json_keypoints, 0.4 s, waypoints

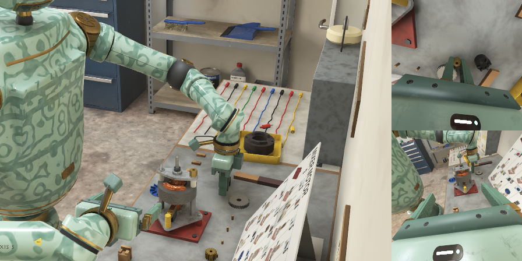R 433 -223 211, -4 95 -30, 100 4 0, 110. L 528 164 25, 0 0 -100, -3 100 0, 15. Base. Camera 818 -995 823, -27 84 -46, 95 32 2
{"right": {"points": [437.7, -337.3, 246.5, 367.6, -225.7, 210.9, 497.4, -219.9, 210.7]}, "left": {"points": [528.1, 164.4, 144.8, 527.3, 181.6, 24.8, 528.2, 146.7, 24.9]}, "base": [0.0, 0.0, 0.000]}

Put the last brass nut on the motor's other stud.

{"right": {"points": [437.7, -337.2, 246.4, 367.5, -225.7, 210.7, 497.4, -219.9, 210.6]}, "left": {"points": [522.6, 158.2, 297.8, 522.1, 167.9, 177.8, 522.6, 147.9, 177.9]}}
